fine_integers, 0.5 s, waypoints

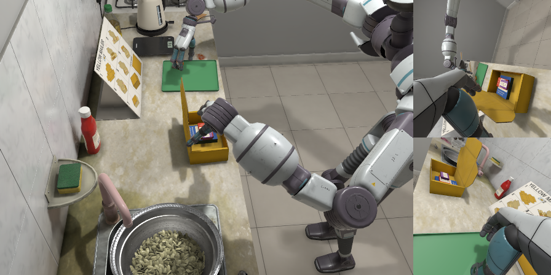R 789 -448 1008, 0 1 -100, 62 79 1, 66, tips 21 15 153, 30 101 155, 6 101 155. L 770 131 1135, 52 -25 -82, 40 92 -3, 119, tips 21 14 152, 30 -130 154, 5 -130 154. Base. Camera 842 1146 2112, -7 -70 -71, -100 9 1
78905,-44817,100774,-10282,-29668,-122,6603,2111,1492,15319,3018,10129,15493,590,10141,15463,77021,13061,113460,5021,24931,-1984,11900,2128,1379,15182,2986,-12954,15361,542,-12995,15442,0,0,0

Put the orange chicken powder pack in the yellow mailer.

81940,-55563,98727,-7686,-30438,81,6635,2124,1466,15319,3015,10149,15494,593,10152,15462,77022,13064,113449,5024,24932,-1991,11900,2192,1337,15182,2921,-12912,15378,538,-13017,15439,1,1,0
